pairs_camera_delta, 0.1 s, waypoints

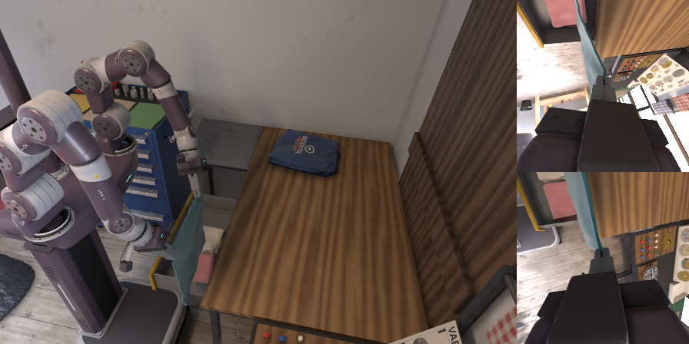R -258 240 958, 38 58 72, 92 -16 -36, 3. L -210 75 1151, 20 98 7, 92 -16 -36, 3. Base. Camera 1865, 3 -77 -64

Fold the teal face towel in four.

R: position x=-2 y=+16 z=+13 rotation rx=+0.4 ry=-0.4 rz=+0.4 grip=-3 | L: position x=+7 y=+11 z=+9 rotation rx=+0.3 ry=-0.9 rz=+0.4 grip=-1 | base forward=+0 left=-1 turn_left=+0.0
